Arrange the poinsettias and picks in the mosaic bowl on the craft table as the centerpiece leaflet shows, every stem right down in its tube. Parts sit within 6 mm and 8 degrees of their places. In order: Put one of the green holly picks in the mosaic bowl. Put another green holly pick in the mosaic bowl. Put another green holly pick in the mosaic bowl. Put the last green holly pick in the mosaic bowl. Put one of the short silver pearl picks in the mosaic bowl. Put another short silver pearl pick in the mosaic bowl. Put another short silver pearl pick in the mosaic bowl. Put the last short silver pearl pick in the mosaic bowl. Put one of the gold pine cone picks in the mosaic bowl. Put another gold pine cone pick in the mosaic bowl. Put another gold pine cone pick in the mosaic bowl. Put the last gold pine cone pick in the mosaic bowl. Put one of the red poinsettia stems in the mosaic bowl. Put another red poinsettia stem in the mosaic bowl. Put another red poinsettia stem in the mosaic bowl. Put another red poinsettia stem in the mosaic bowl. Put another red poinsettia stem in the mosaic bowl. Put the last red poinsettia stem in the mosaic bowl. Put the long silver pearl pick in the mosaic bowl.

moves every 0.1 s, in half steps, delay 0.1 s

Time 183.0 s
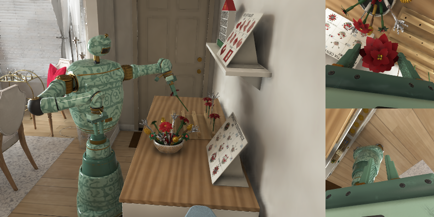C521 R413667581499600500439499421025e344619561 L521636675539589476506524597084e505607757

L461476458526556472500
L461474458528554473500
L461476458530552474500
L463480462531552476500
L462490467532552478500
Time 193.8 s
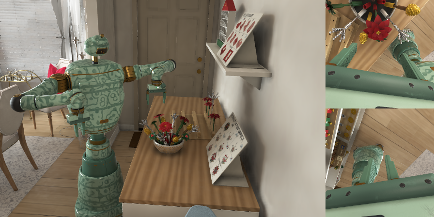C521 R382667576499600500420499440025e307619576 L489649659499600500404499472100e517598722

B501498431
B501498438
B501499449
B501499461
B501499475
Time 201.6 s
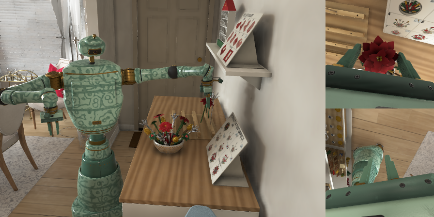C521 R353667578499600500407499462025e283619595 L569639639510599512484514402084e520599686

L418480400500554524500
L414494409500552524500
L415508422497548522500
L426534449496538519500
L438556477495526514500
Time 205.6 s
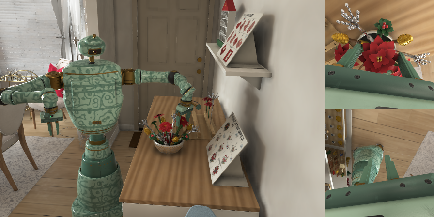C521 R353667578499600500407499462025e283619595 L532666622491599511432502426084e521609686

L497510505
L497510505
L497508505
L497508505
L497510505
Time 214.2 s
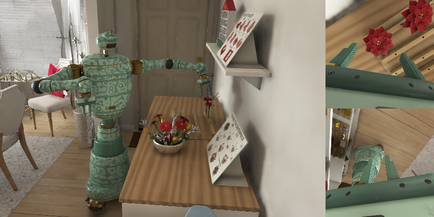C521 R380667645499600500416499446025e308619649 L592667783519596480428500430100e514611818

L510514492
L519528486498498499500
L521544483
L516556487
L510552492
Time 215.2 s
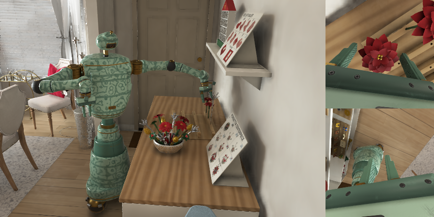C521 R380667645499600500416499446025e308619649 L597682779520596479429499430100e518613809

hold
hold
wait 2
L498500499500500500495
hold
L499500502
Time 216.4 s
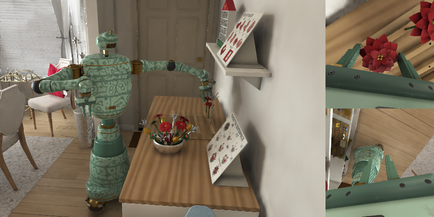C521 R380667645499600500416499446025e308619649 L597678779520596479429499430084e518613810

L497440501
L498430499
L494420491500500500500
L477424462505500496500
L457436432508500491500e493500517
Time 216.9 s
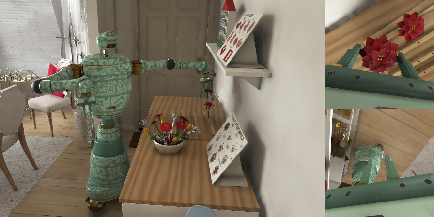C521 R380667645499600500416499446025e308619649 L595659776521596480429501430084e516611813

L443454410512500489500e498502511
L437468398512500489500e505500496
L434476394514500490500e512496479
L433478396514500490500
L432476395514500490500
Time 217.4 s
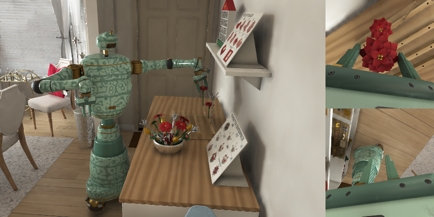C521 R380667645499600500416499446025e308619649 L579650752532594492430518431084e517610811

L432476395514500490500
L432478395513502492500
L432478395513502492500e530488414
L432478395514502490500e524484405
L432476397511502491500e519478399
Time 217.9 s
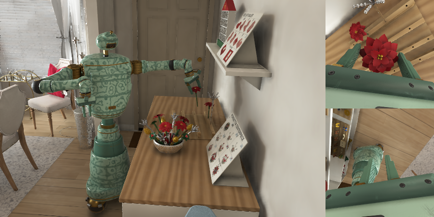C521 R380667645499600500416499446025e308619649 L561644725541591504432533434084e524608791

L431478396511502491500
L432478397508502491500
L432482397507502493500
L429484398505504493500
L429486398503504495500
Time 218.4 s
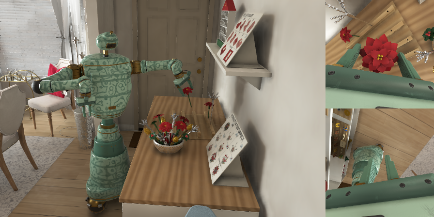C521 R380667645499600500416499446025e308619649 L543639697548587510434544439084e523601763

L428486397501506496500
L427490394497508498500
L426496396492512502500
L424506395482516505500e466516426
L422516395475520507500e472532439
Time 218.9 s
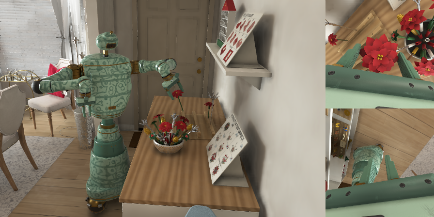C521 R380667645499600500416499446025e308619649 L524637669549587502429541443084e514598738

L421520400473520508500e473536447
L419524406475518505500e471538451
L419522413482514502500
L418522422488508496500
L418522432496504492500
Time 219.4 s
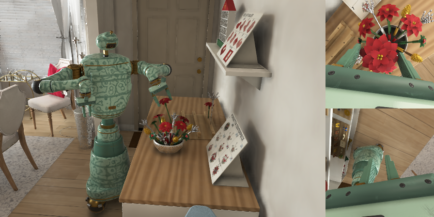C521 R380667645499600500416499446025e308619649 L502643645546587481421530446084e503605722

L419524442502500489500
L423526447506498487500
L431530452506496487500
L460538470504498491500
L491542489502498494500
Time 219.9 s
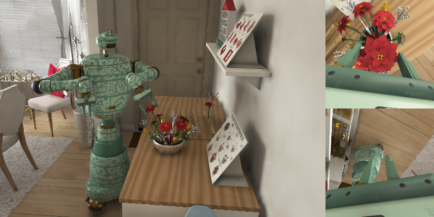C521 R379667645499600500416499446025e308619649 L484651632555583486426540446084e482608706

L507528500
L506510502
hold
hold
hold
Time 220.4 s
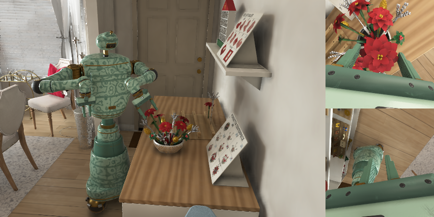C521 R380667645499600500416499446025e308619649 L485655632555582487427541446084e481610706

hold
hold
L502500504
hold
hold
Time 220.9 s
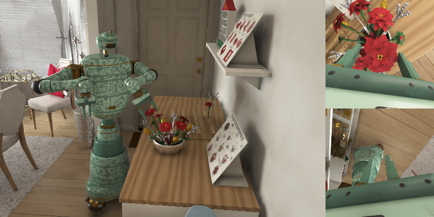C521 R380667645499600500416499446025e308619649 L485655632555582487427541446084e482611706

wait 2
L500500500
L502504501
L503508502
L505510503
L506510502
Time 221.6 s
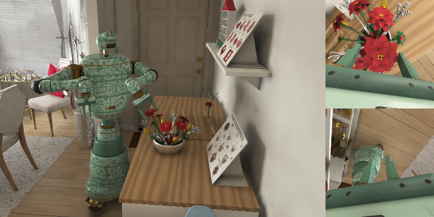C521 R380667645499600500416499446025e308619649 L486656632555582487427541446084e482611707

L504510501
L503510502
L505508503
L506508502
L506510502
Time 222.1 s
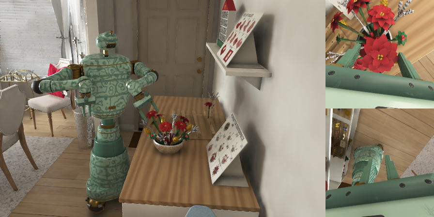C521 R380667645499600500416499446025e308619649 L487659633555582487427541446084e483613707

L503510502
L503510502
L505510503
L506510502
L504508501
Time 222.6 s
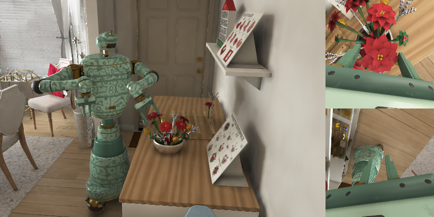C521 R380667645499600500416499446025e308619649 L488662633555582487427541446084e484615708

L503508502
L503508502
L505510503
L505510503
L503510502
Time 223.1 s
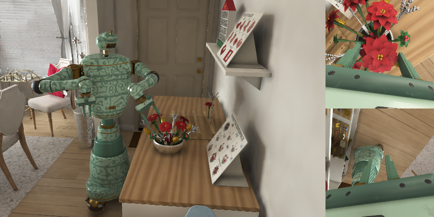C521 R380667645499600500416499446025e308619649 L490665633555582487427541446084e484616708

L503510502
L503510502
L505508503
L506508502
L506510502
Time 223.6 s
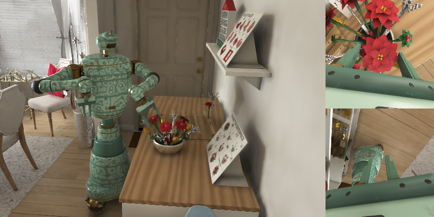C521 R380667645499600500416499446025e308619649 L491668634555582487427541446084e485618708

L505510503
L505510503
L503510502
L503510502
L503508502
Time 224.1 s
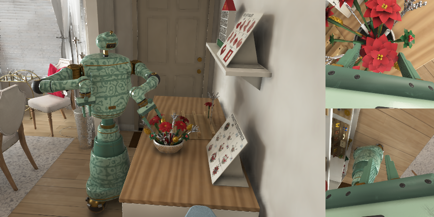C521 R380667645499600500416499446025e308619649 L492671634555582487427541446084e486619709

L506508502
L506508502
L499498502
hold
hold
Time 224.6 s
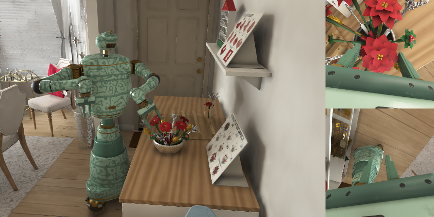C521 R380667645499600500416499446025e308619649 L492671634555582487427541446084e486620709

hold
hold
hold
L500500500500500500510
L500500500500500500507
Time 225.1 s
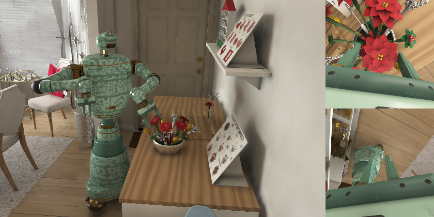C521 R380667645499600500416499446025e308619649 L493671634555582487427541446084e486620709

hold
hold
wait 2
L499496502
L493480500
L482456498
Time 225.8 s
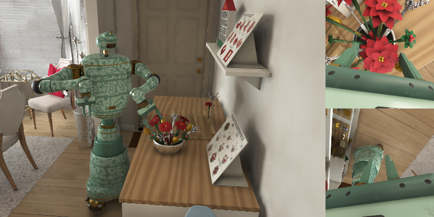C521 R380667645499600500416499446025e308619649 L492671634555582487427541446091e486619709

L474432502504496508500
L475420512509492516503
L497430537517482529500
L523450565525474541500
L551468588525474541500
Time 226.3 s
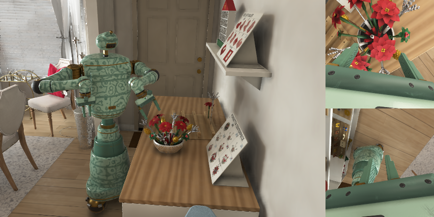C521 R380667645499600500416499446025e308619649 L489654638543590498426534442094e487609709

L567480600519476535500
L575490603513482526500
L579498600509486518503
L583504598504490512500
L584508597500492510500
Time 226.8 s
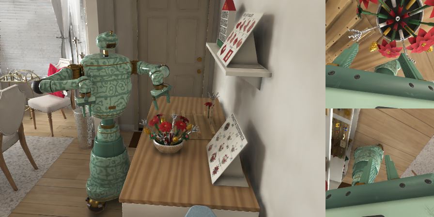C521 R380667645499600500416499446025e308619649 L507651663519597515428524434097e508606728

L584510597499494509500
L585512595497496505500
L586514593493496503500
L586516593492498502500
L587518592490500500500
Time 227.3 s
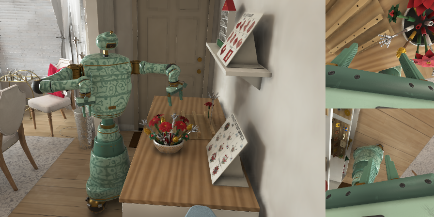C521 R380667645499600500416499446025e308619649 L530654688513599511430517430097e522610756

L586518591489500498500
L586518591489500498500
L585518588488500496500
L585520588488502496500
L587520589488502496500
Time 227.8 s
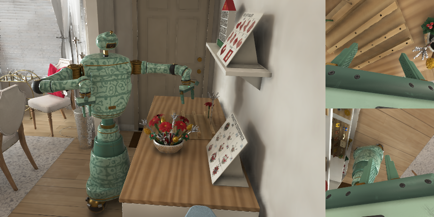C521 R380667645499600500416499446025e308619649 L552659711514599501430510429097e525615781

L589518590487502494500
L587518589487502494500
L587518589486502495500
L585516588486500495503
L584516587489500495500
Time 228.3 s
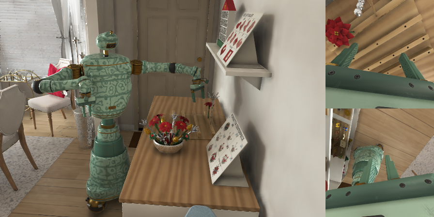C521 R380667645499600500416499446025e308619649 L576664734517598488429504430097e522614798

L579516583489502495500
L563514568491502496500
L545510548492500497500
L525506524
L510502510
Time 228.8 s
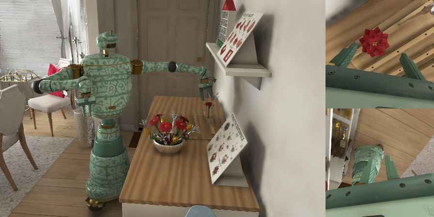C521 R380667645499600500416499446025e308619649 L592667751519596480428500430100e521614801

hold
L498498499
L498500499
L506510495
L515524486
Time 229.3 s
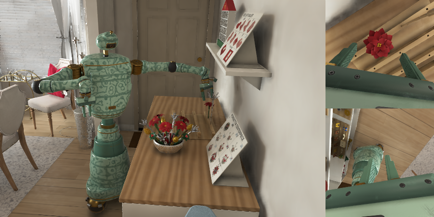C521 R380667645499600500416499446025e308619649 L593668751520596480429500430100e522615800

L518540481499500502500
L516552484
L510550492
L503542499
L501522503
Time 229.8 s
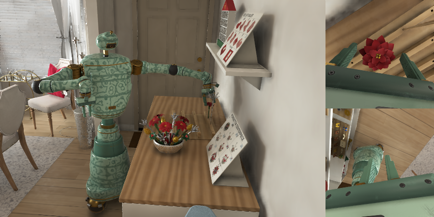C521 R380667645499600500416499446025e308619649 L597679747518596479428499430100e523620792

L500508500
hold
L500498500500500500481
L499498502
hold
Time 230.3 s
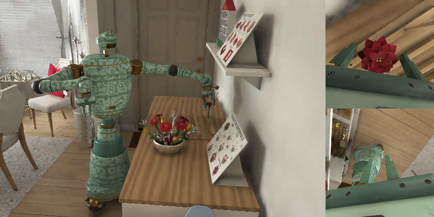C521 R380667645499600500416499446025e308619649 L597681747519596479428499430085e523620792

hold
hold
L500498500500498500495
hold
hold
hold
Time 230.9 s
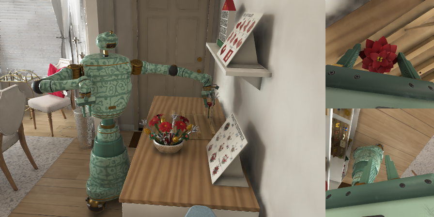C521 R380667645499600500416499446025e308619649 L597681747519596479429499430084e523620792

hold
L497500501
L496500499
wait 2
L500478500
L501458503498500503500
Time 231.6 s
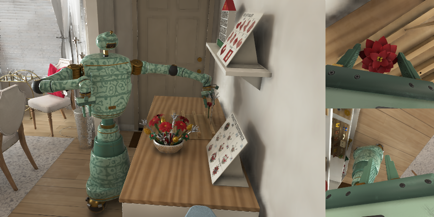C521 R380667645499600500416499446025e308619649 L597681747519596480429499430084e523620793

L501444503
L499440502
L498430499
L497418498
L484402491497500501500
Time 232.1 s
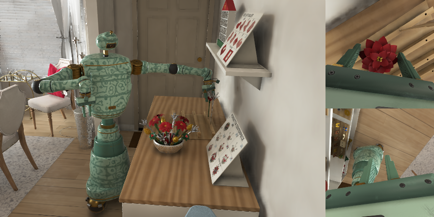C521 R380667645499600500416499446025e308619649 L597665748518596479429498430084e523615793

L466394482496502502500
L439408468495502504500
L417430455492502504500
L399456445492504504500
L392476442491504506500
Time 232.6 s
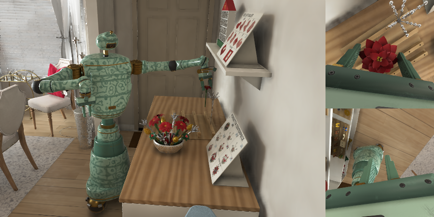C521 R380667645499600500416499446025e308619649 L583642740518595474428494431084e521611801

L389484436488504506500
L390482434488504506500
L391480430487504505500
L394478425487504505500
L399474418484504506500
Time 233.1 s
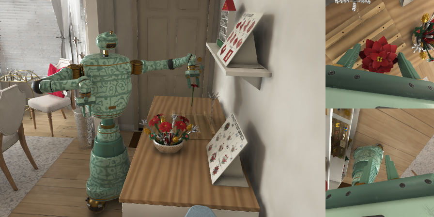C521 R380667645499600500416499446025e308619649 L555637724514593465427486433084e520610805

L405468413484504506500
L418460407482504505500e518500449
L430456401478504504500e518496439
L441464396478502504500e515500435
L452484397479500502500
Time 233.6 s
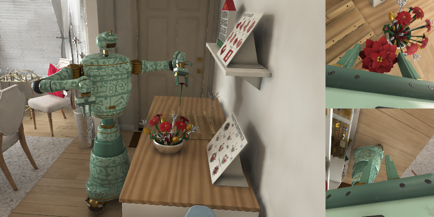C521 R380667645499600500416499446025e308619649 L533628700510586451426473439084e524610791

L462512403482500502500
L469538418487502501500
L475556434492502502500
L482566449494500501500
L487570459
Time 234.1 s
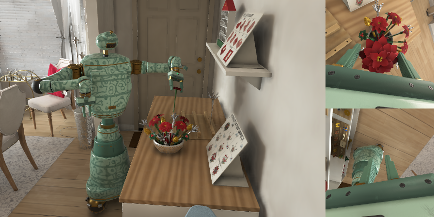C521 R380667645499600500416499446025e308619649 L524635678508580441426465442084e525615778

L491568467
L492570470
L490568472
L493560475
L494548481
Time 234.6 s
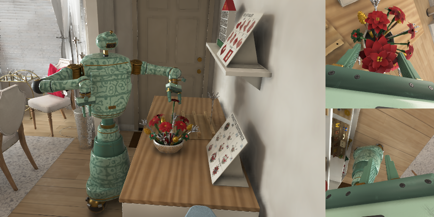C521 R380667645499600500416499446025e308619649 L522652669508580440426464442084e524623772

L495528489
hold
hold
hold
L500502500
L500506500
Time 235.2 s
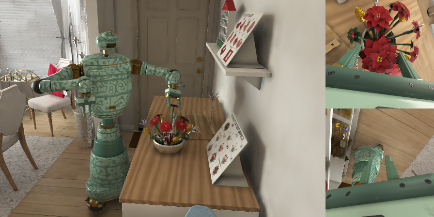C521 R380667645499600500416499446025e308619649 L521658667508580440426464442084e524624771

L498510499
L498510499
L499510497
L498510496
L498510496
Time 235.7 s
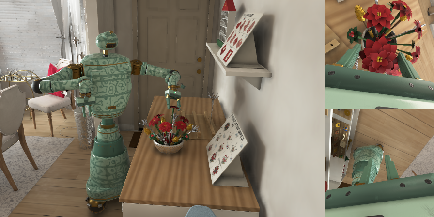C521 R380667645499600500416499446025e308619649 L521660667508580440426464442084e524626770

L498510496
L498508496
L498508496
L498510496
L498510496
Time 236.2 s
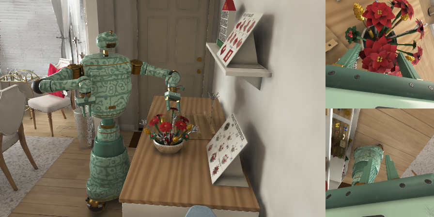C521 R380667645499600500416499446025e308619649 L521663665508580440426464442084e523627769

L498510496
L499510497
L499510497
L498510496
L498510496
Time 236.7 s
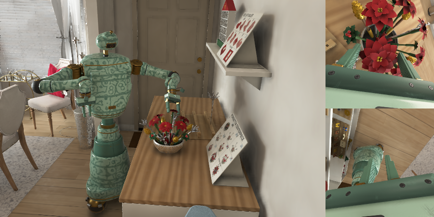C521 R380667645499600500416499446025e308619649 L520666664508580440426464443084e523628768

L498508496
L498508496e502494494
L498510496e501498496
L499510497
L499510497500502500500
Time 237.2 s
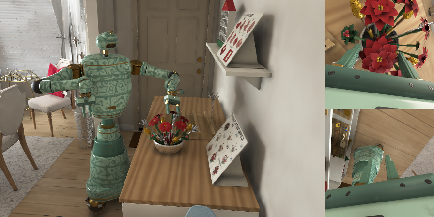C521 R380667645499600500416499446025e308619649 L520669663508580440426464442084e523629767

L498510496
L498510496
L498510496
L499508497
L499498502
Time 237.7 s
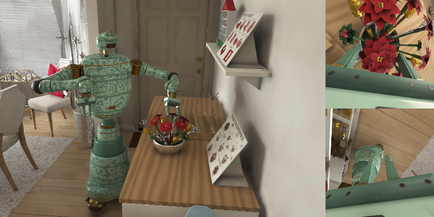C521 R380667645499600500416499446025e308619649 L520671662508580440426464443084e522630766

hold
hold
hold
hold
hold
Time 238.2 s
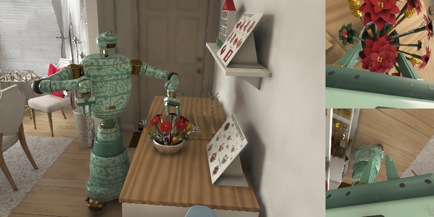C521 R380667645499600500416499446025e308619649 L520671662508580440426464443084e522630766

L500500500500500500510
L500500500500500500507
hold
hold
hold
